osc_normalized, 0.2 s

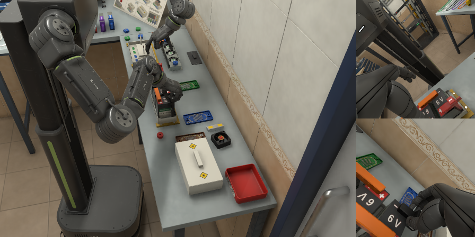R 411 -41 1020, 0 0 -100, 97 26 0, 10, tips 13 28 104, 20 51 105, 5 51 105, -9 36 47, -18 35 43. L 354 151 1127, 0 0 -100, 96 26 0, 81, tips 12 11 103, 20 -89 104, 6 -90 105, -8 -34 55, -18 -33 50. Base. Camera 452 -1049 1886, -1 72 -69, 100 2 1

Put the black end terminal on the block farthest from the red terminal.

[0.000, 0.000, 0.000, 0.000, 0.000, 0.000, 1.00, -0.005, -0.021, 0.001, 0.000, 0.012, 0.000, 0.003, 0.017, 0.005, 0.000, 0.000, 0.000, 0.000, 0.000, 0.000, 0.000, 0.000, 0.000, 0.000, 0.000, 0.000, -1.00, 0.000, 0.000, 0.000, 0.000, 0.000, 0.000, 0.000, 0.000, 0.000, 0.000, 0.000, 0.000, 0.000, 0.000, 0.000, 0.000, 0.000, 0.000]
